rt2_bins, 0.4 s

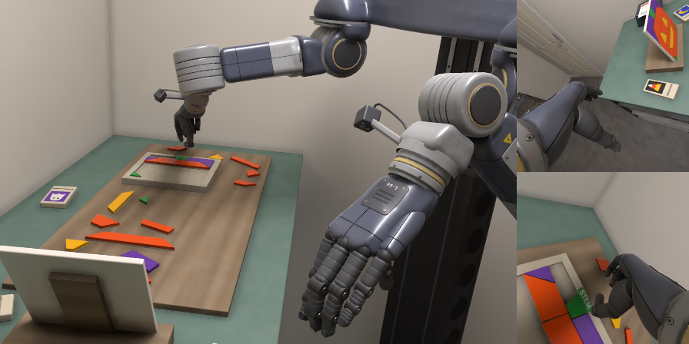R 191 -653 52, -5 2 -100, -21 -98 -1, 23, tips 17 20 107, 17 73 107, 6 43 73, -10 42 63, -22 39 56. L 517 278 198, 0 0 -100, -100 0 0, 96, tips 15 12 123, 21 -106 124, 4 -106 125, -13 -107 122, -28 -104 102. Base. Camera 911 596 517, -58 -73 -35, -80 60 7

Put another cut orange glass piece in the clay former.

0 109 81 116 127 120 203 193 128 128 128 128 128 128 128 128 129 128 128 130 128 128 129 128 127 128 128 128 128 0 128 128 128 128 128 128 128 128 128 128 128 128 128 128 128 128 128 128
